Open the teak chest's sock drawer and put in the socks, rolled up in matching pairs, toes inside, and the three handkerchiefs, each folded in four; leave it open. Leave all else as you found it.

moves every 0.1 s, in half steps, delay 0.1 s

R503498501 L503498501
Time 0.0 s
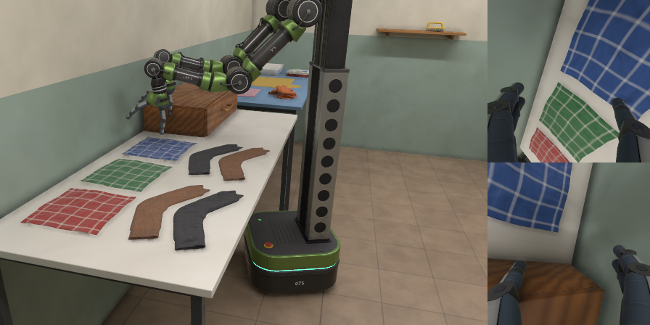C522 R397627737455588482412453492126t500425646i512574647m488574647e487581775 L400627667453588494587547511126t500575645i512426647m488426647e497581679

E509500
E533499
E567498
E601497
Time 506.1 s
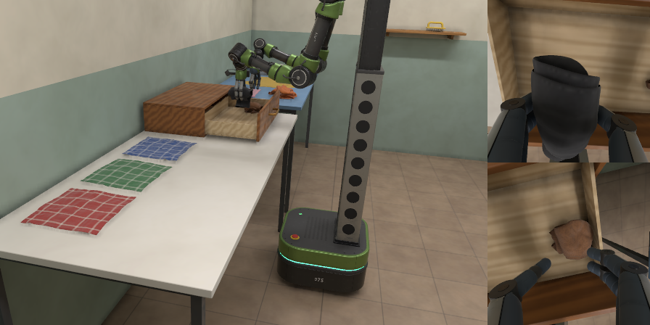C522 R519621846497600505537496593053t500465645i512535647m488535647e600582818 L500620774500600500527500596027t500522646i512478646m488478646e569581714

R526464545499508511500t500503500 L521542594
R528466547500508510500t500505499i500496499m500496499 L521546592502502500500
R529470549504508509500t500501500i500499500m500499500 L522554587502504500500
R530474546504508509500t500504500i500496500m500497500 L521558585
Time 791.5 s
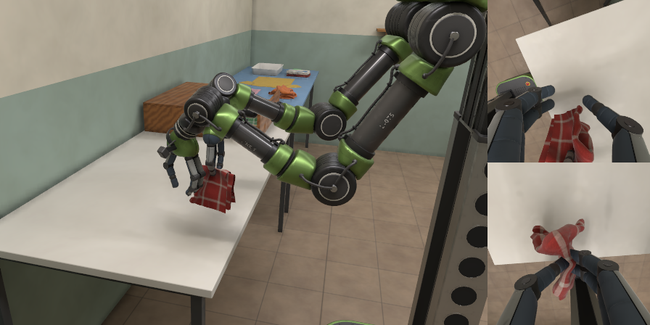C522 R480619529500600500523500597000t500492646i512505647m488506647e566589562 L462617497500600500420500559041t500530646i512471647m488472647e554598473

B519438500
B520435500
B521432500
B521430500
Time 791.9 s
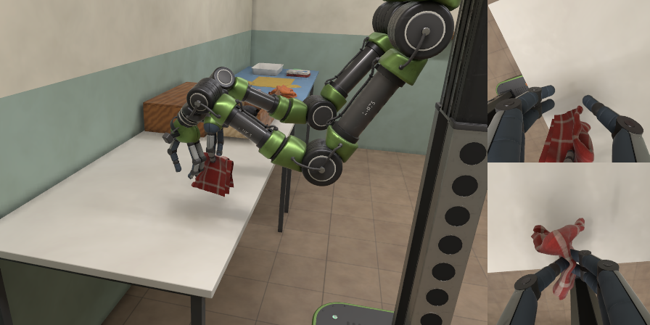C522 R478619556500600500523500597000t500492646i512505647m488506647e564589589 L461617524500600500420500559041t500530646i512471647m488472647e552598500

B522429500
B522428501
B522427501
B522426500
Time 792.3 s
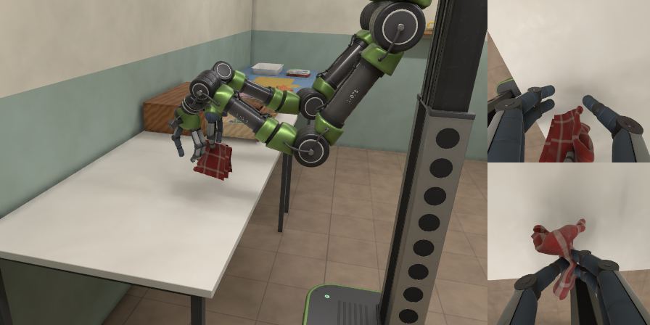C522 R476619588500600500523500597000t500492646i512505647m488506647e562589620 L459617555500600500420500559041t500530646i512471647m488472647e550598531

B523426500
B523427500
B522428501
B521429500
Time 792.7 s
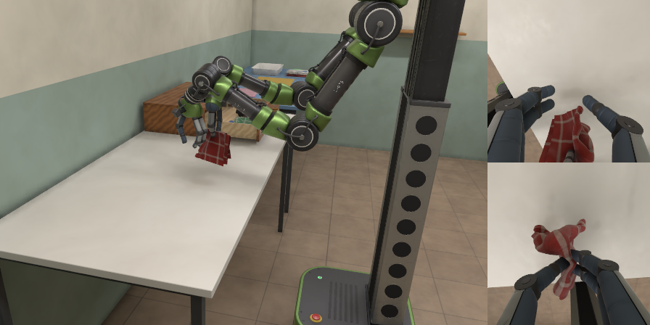C522 R474619620500600500523500597000t500492646i512505647m488506647e560589652 L457617587500600500419500559041t500530646i512471647m488472647e548598563

B521431500
B520433500
B520435501
B519438501
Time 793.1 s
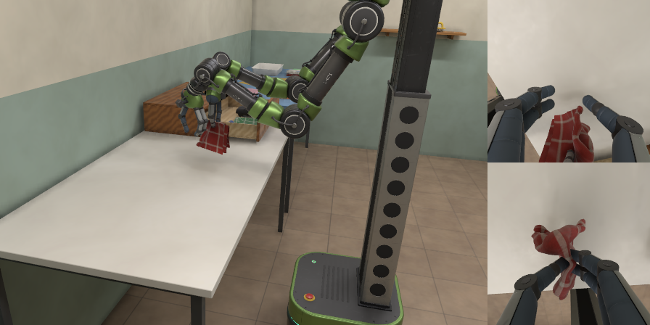C522 R473619650500600500523500597000t500492646i512505647m488506647e558589682 L455617618500600500419500559041t500530646i512471647m488472647e546598594

B518442500
B517445500
B516449500
R503498497 B514453500
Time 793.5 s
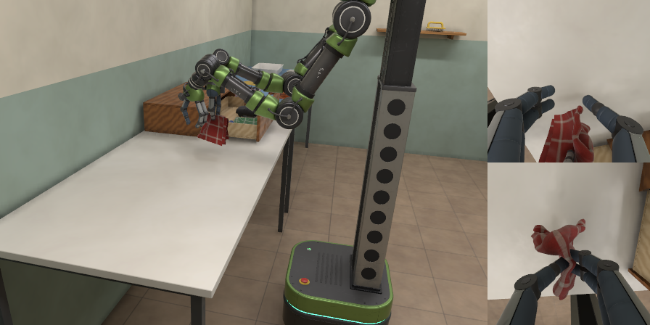C522 R471619676500600500523500597000t500492646i512505647m488506647e556589708 L453617644500600500419500559041t500530646i512471647m488472647e545598620

B512457500
B511462500
B510467500
B509472500
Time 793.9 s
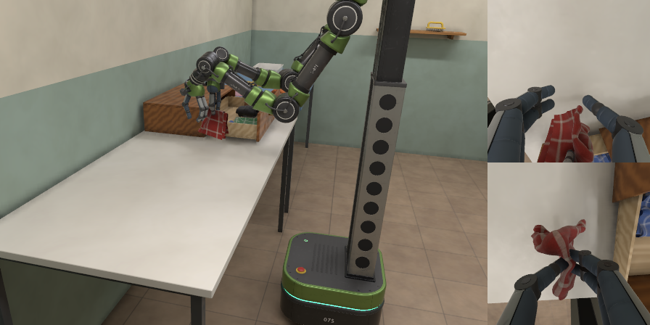C522 R470619695500600500523500597000t500492646i512505647m488506647e555589728 L452617663500600500419500559041t500530646i512471647m488472647e544598639

B507477501
B505483500
B504488500
B502494500
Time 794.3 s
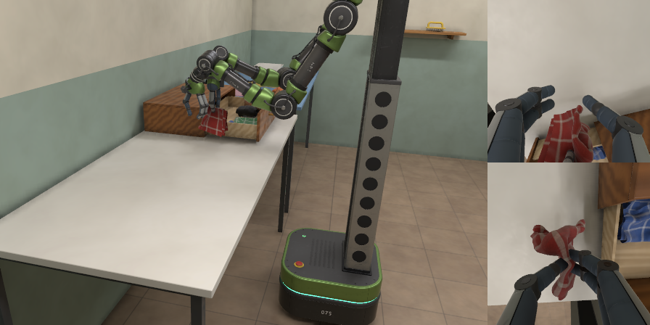C522 R469619706500600500523500597000t500492646i512505647m488506647e554589738 L451617674500600500419500559041t500530646i512471647m488472647e543598649

hold
hold
hold
hold
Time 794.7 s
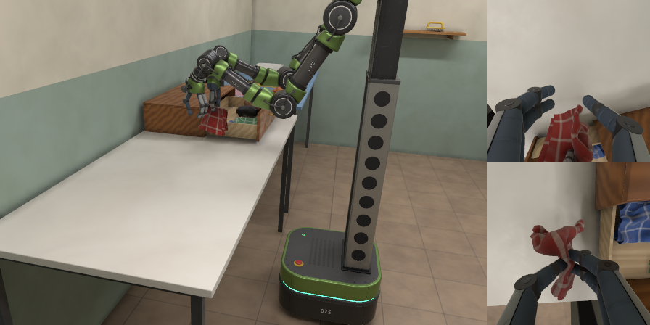C522 R469619707500600500523500597000t500492646i512505647m488506647e554589740 L451617675500600500419500559041t500530646i512471647m488472647e543598651

hold
hold
hold
hold
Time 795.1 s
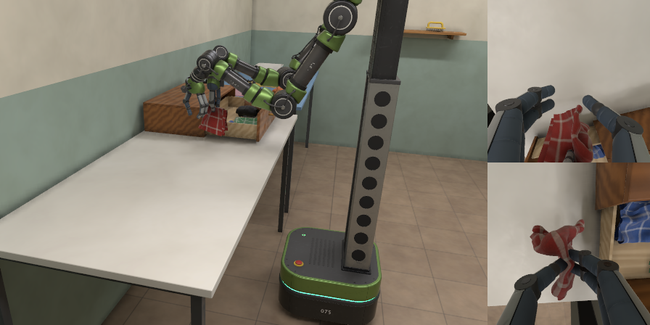C522 R469619707500600500523500597000t500492646i512505647m488506647e554589739 L451617675500600500419500559041t500530646i512471647m488472647e543598651

hold
R512498499
R522498499
R537498500
